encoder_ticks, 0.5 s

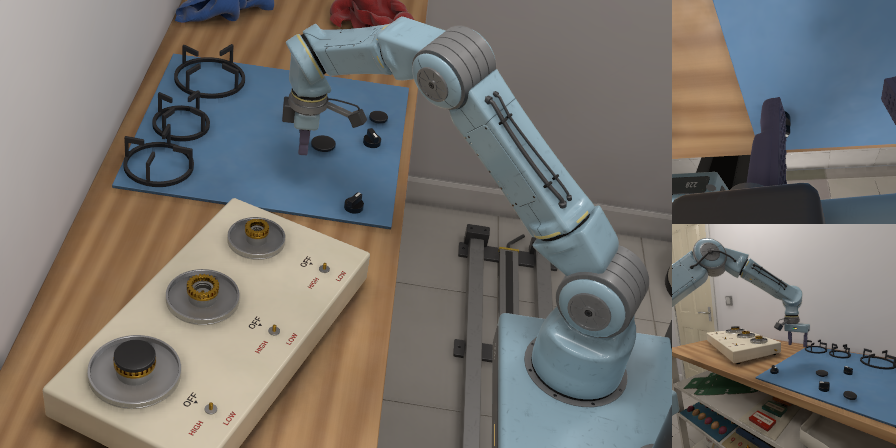R joints 24 44 -17 78 -5 70 -70, 564 -332 115, 1 0 -100, 12 -99 0, 58. Torso joints 508. Base. Camera 425 1242 1252, 3 -77 -64, -99 -12 9
2320,2547,1857,2936,1988,2845,1256,58,508,0,0,2048

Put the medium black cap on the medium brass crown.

2434,2655,1840,2799,2008,2887,1198,58,508,0,0,2048
